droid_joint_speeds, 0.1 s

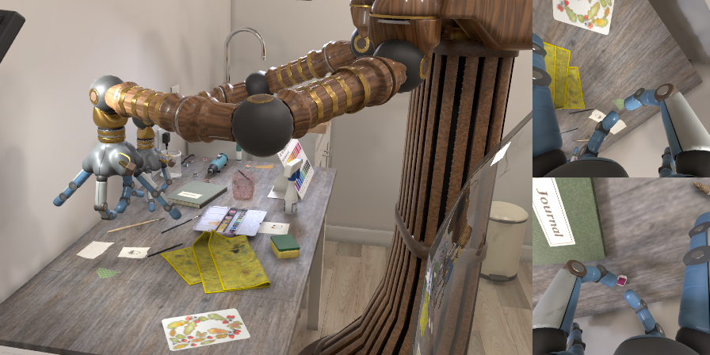R joints 38 66 -89 66 65 -81 12, 806 -301 21, 1 -3 -100, 95 31 0, 25, tips 0 -22 163, 143 0 160, 0 22 163, -143 0 160. L joints 54 81 -90 94 81 -91 -59, 723 338 220, 0 0 -100, 17 99 0, 20, tips 0 20 163, 146 0 157, 0 -20 163, -146 0 157. Torso joints 346. Base. Camera 342 1567 749, 3 -95 -33, -100 -4 3

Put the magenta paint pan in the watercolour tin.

[-0.04, -0.06, 0.00, -0.10, -0.04, 0.06, -0.04, 0.87, 0.000, 0.000, 0.000, 0.000, 0.000, 0.000, 0.000, 0.000, 0.000, 0.000, 0.000, 0.000, 0.00, 0.00, 0.00, 0.00, 0.00, 0.00, 0.00, 0.90, 0.000, 0.000, 0.000, 0.000, 0.000, 0.000, 0.000, 0.000, 0.000, 0.000, 0.000, 0.000, 0.000, 0.000, 0.000, 0.00]
